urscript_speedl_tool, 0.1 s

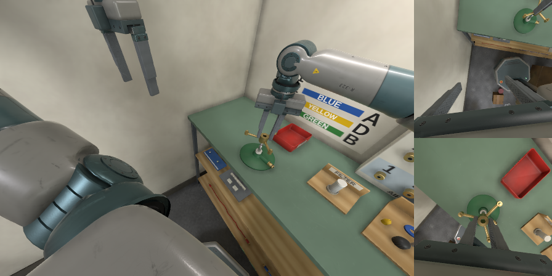R 219 359 378, 0 100 0, 92 0 -38, 31. L -191 163 385, 0 100 0, 77 0 -64, 128. Base. Camera 489, 0 70 71, 100 0 0

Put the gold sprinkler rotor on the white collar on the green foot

speedl(in_tool([0.004, 0.004, 0.018, 0.00, -0.01, -0.04]), a=5) # right
rq_move(213) # right
speedl(in_tool([0.000, 0.000, 0.000, 0.00, 0.00, 0.00]), a=5) # left
rq_move(0) # left
set_base([0.000, 0.000, 0.00])
